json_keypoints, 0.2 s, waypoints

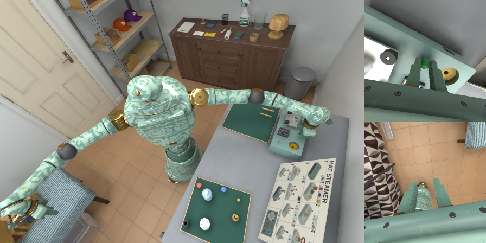R 461 -644 235, 0 -1 -100, -57 -82 0, 32. L 346 751 97, 0 0 -100, 89 -45 0, 17. Base. Camera 721 163 1072, -58 -5 -81, 18 96 -19
{"right": {"points": [460.2, -643.7, 355.1, 475.4, -623.0, 235.0, 445.8, -665.6, 235.1]}, "left": {"points": [346.2, 750.6, 217.5, 362.5, 742.3, 97.4, 329.6, 758.9, 97.5]}, "base": [0.0, 0.0, 0.000]}

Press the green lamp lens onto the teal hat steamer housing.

{"right": {"points": [460.1, -643.9, 355.0, 475.3, -623.2, 235.0, 445.7, -665.7, 235.1]}, "left": {"points": [345.5, 750.3, 213.0, 358.3, 744.0, 93.0, 332.6, 756.9, 93.1]}, "base": [0.1, -0.1, 0.000]}
